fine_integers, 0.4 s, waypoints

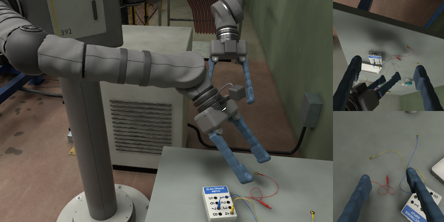R 767 88 110, 72 16 -67, 22 -98 0, 69. L 584 202 157, 51 -40 -76, 63 78 0, 101. Camera 1034 -351 553, -68 51 -53, 60 80 -1
76659,8816,10950,-27793,-3022,-12281,6857,58409,20212,15719,8186,23230,-2934,10110

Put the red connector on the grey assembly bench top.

75588,7955,13523,-27861,-3032,-12096,7002,58404,20203,15721,8184,23237,-2921,10110
